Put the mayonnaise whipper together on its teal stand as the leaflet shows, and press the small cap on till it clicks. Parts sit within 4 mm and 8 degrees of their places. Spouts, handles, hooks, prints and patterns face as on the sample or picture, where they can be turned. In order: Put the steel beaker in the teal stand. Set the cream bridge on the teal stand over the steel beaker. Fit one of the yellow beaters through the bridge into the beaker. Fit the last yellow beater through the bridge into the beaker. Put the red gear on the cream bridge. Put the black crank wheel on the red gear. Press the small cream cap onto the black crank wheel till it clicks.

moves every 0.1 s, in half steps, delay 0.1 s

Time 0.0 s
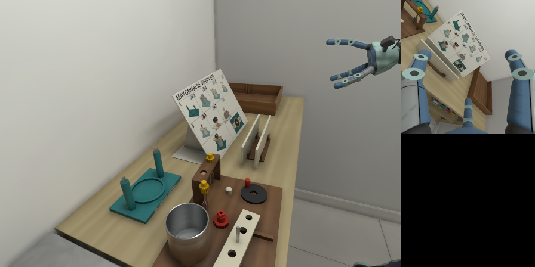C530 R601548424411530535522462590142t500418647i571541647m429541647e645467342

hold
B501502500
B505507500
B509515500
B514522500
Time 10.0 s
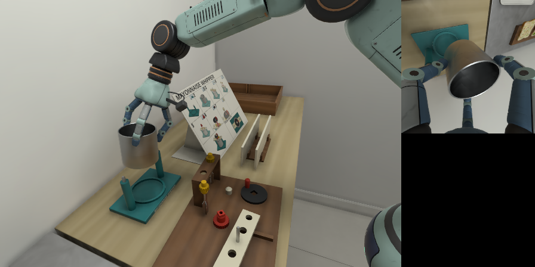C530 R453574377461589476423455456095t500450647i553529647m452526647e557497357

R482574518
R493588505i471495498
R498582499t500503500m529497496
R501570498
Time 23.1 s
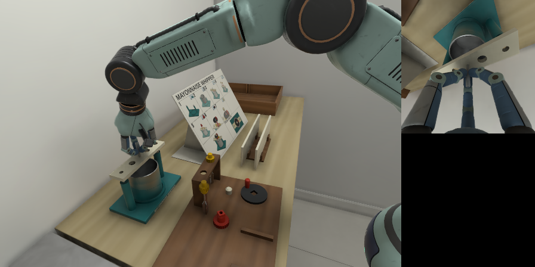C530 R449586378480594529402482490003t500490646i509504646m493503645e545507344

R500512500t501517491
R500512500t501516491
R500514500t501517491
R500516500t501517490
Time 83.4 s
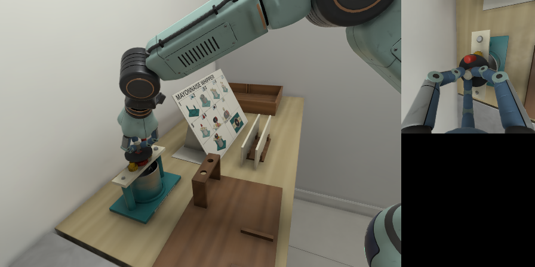C530 R450582377469585542548553430014t500485647i514507646m487507646e551498340

R500506500m509496496
R500504500
R500504500
hold
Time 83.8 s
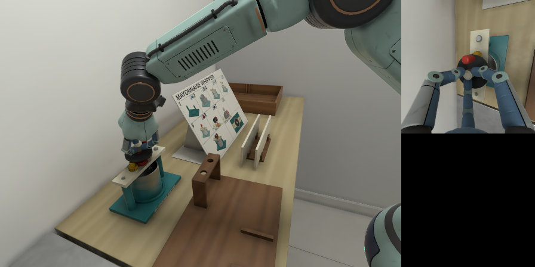C530 R450583377469585542548553430015t500485646i513507646m487507646e550499340

hold
hold
R500506500t500511495i486493493m513493493
R500512500t500512494i485493492m514492492
R500514500i485492492
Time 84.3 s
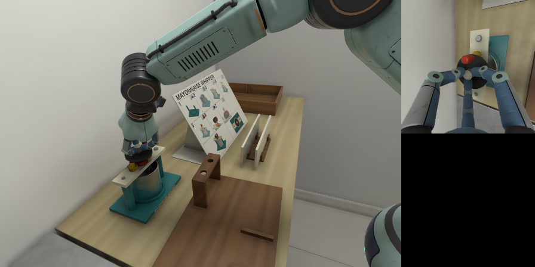C530 R450584377469585542548553430014t500485646i513507646m487507646e550499340

R500520500
R500524500
R500526500i486494493m514495493
R499528502i486494493m514494493
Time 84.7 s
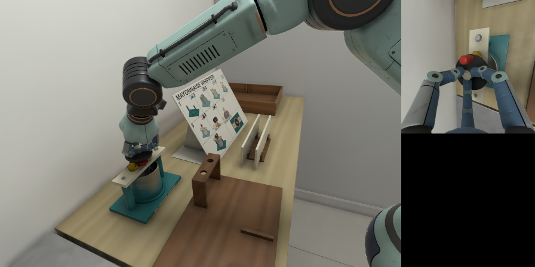C530 R449585377468584543547553430014t500483647i513506645m487505645e550500340

R499528502
hold
R499524502
R499514502
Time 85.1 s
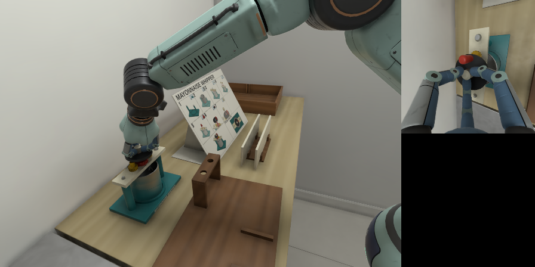C530 R450585376467584543547554430014t500482647i513505645m487504645e550500340

R499504502
R501494503
R501488503
R499486502i485492491m515493491
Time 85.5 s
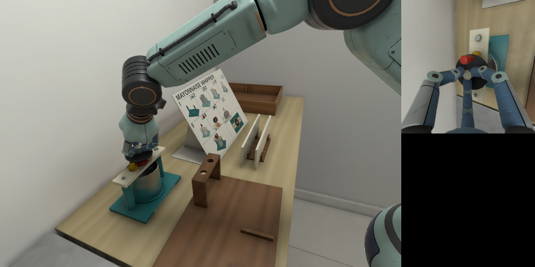C530 R450584377468585542548553430014t500485646i513507646m487506646e550499340

R500488500
hold
R500500500
Rt500511495i486491491m515491491
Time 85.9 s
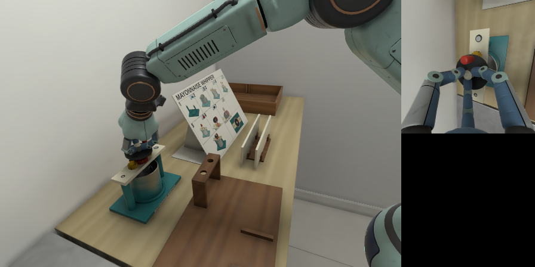C530 R450583377469585542548553430014t500485646i513507646m487507646e551499340

hold
hold
R501506498t500513494i482490489m518491489
R501514498t500515493i480489487m520489487
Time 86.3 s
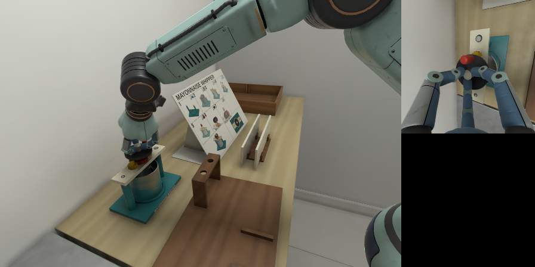C530 R449583377469585542548553430014t500485646i513507646m487506646e550499341

R500520500i480488487
R500522500
R500528500t500515492i481489487
R500534500
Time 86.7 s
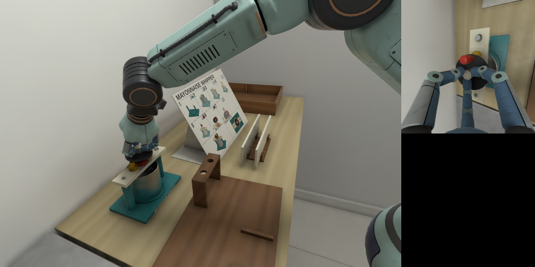C530 R450585377468584543547554430013t500484647i513506645m487505645e550499340

R499536502t500518491i481491489m519492489
R499536502
hold
R498530504
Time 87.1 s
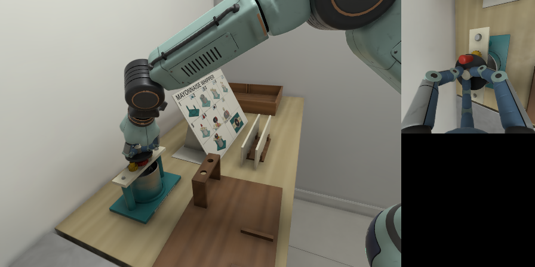C530 R450586376467584543547555431014t500482647i513504645m487503645e550500340

R498518504
R498506504
R498494504
R501488503
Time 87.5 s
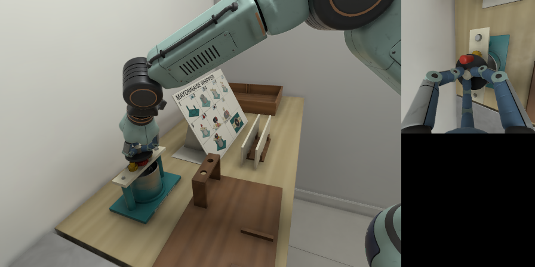C530 R450585377468584543548553430013t500484646i513506645m487505645e550499340

R502486501
R500488500t500515492i481488487m519490488
hold
hold
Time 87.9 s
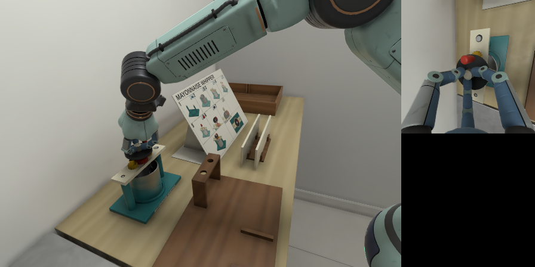C530 R449583377469585542548553430013t500485646i513507646m487506646e551499340

R503500499
R503500499
hold
hold
R500502500
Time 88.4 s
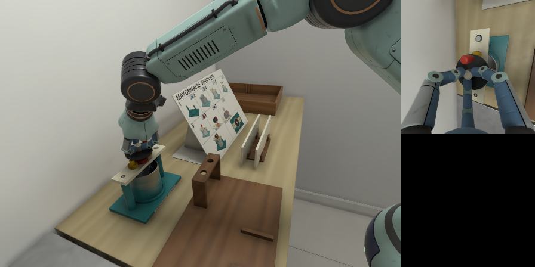C530 R450583377469585542548553430013t500485646i513507646m487506646e551499340

R500504500t500515493i480488487m520489487
R500504500
R500502500
hold
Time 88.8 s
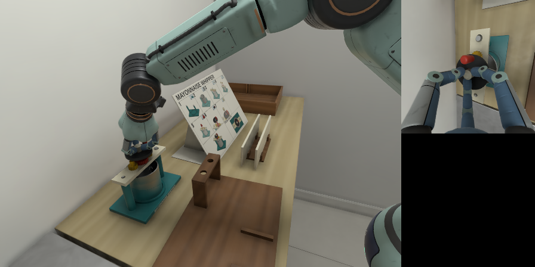C530 R449584377469585542548553430013t500485647i513507646m487505646e550499341

R501500498
hold
hold
Rt500514493i480489487m519490488
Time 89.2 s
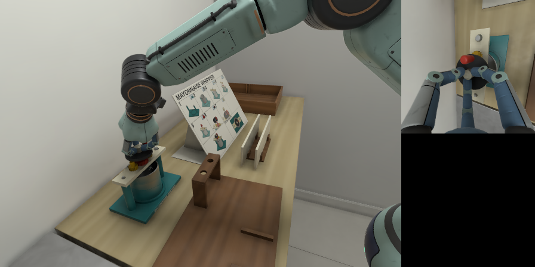C530 R449584377469585542548553430013t500485647i513507646m487505646e550499340

R502500501t500507497i490494495m510495495
Rt500499500i501500500m500500501
Rt500498500i502501500m498501500
Rt500496500i504502500m497502500
Rt500496500m497502499
R500500500
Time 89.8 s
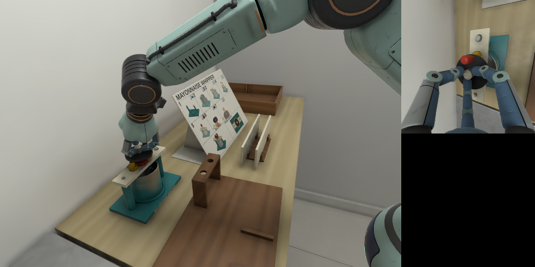C530 R450584377469585542548553430019t500482647i515508646m484507647e550499340

hold
Ri501501500m499502500
hold
Ri501501500
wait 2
R500486500t500497499i503502500m497502500
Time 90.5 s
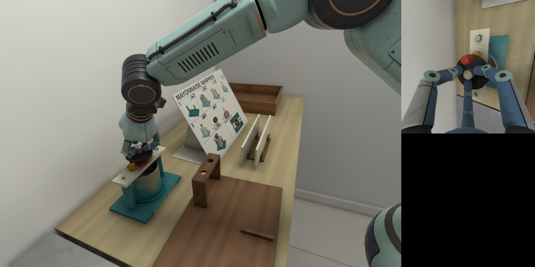C530 R450584377469585542548553430026t500479647i518510646m482510646e550499340

R500470500t500494499i505503500m495503500
R503450499t500484500i514509500m486509501
R505440498
R518432495
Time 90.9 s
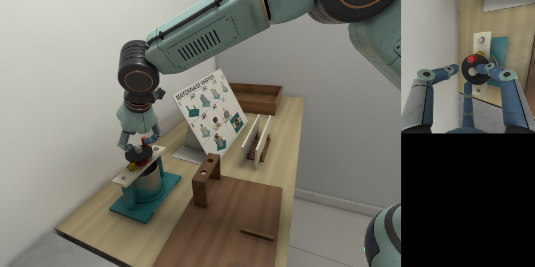C530 R450576377468585542548553430046t500468647i527515647m474515647e552497340

R533436491i504502500
R552450485
R565468480
R568480479
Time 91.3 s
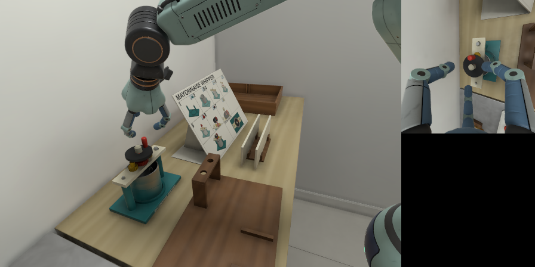C530 R458564374468585542548553430059t500462647i533519646m468519647e560489339

R562490481
R545496486
R531498491
R515500496
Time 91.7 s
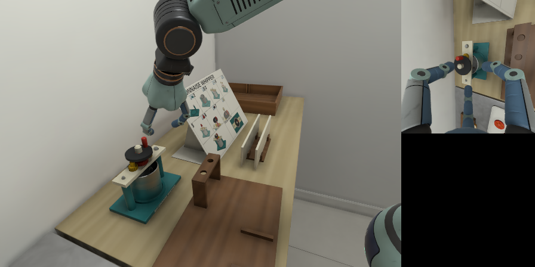C530 R470562371468585542548553430059t500462647i533519646m468519647e572480337

hold
hold
hold
hold
